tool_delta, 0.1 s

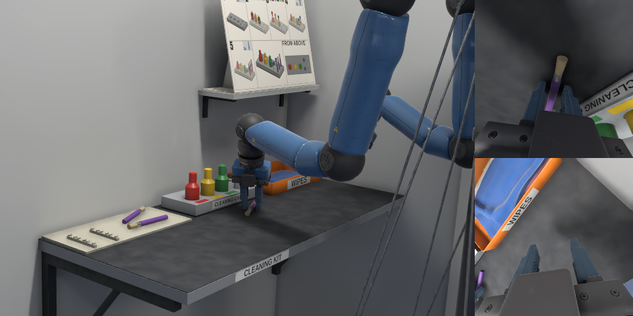R 329 420 1986, -33 91 26, 92 24 31, 50. L 61 499 1773, 6 96 28, -98 0 22, 27. Base. Camera 517, 1 21 98, 100 -5 0

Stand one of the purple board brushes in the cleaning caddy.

L501500504 B500500500
